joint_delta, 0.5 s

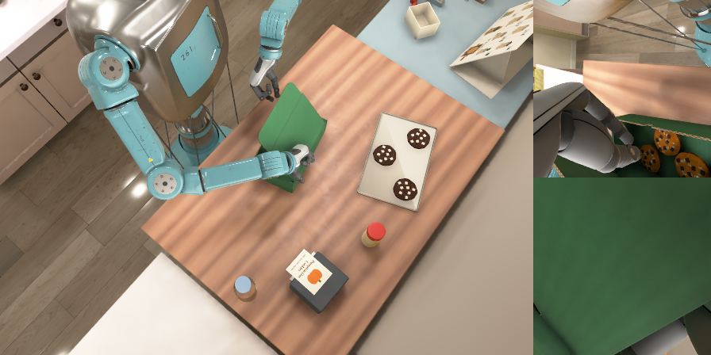R joints 44 29 -58 82 67 -46 -66, 523 -91 970, 45 1 -89, -2 100 0, 41, tips 15 8 125, 15 85 126, 6 44 70. L joints 43 29 -56 128 57 -83 -60, 343 33 1091, 55 -8 -83, 53 80 28, 0, tips 16 -37 125, 16 -56 126, 6 -44 75. Torso joints 474. Base. Camera 674 -604 2250, -18 31 -93, 89 46 -2

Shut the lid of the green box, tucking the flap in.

R500501501502500501500509t500493499i500505500m500500504 L693331448379658338483500t500492498i501510498m500500497 B500500500
